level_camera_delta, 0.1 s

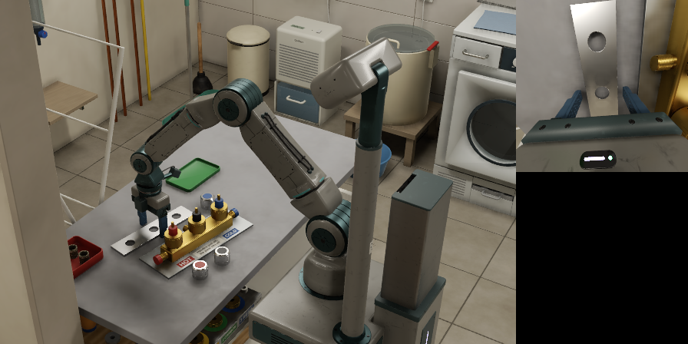R -290 1370 1803, 1 100 -1, 73 -1 -69, 76. Base. Camera 1387, 0 55 84, 100 0 0

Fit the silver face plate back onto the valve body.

R500503500 B500500500
